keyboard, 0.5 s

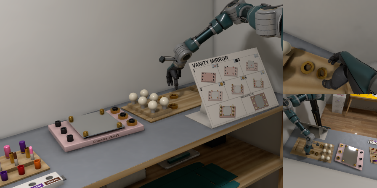R 126 598 1863, 0 100 0, -30 0 95, 61, tips 15 9 125, 23 85 126, 6 85 126, -10 40 66, -21 39 60. Base. Camera 677, -2 32 95, 100 7 0

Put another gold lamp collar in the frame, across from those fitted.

> d1 f16 w3
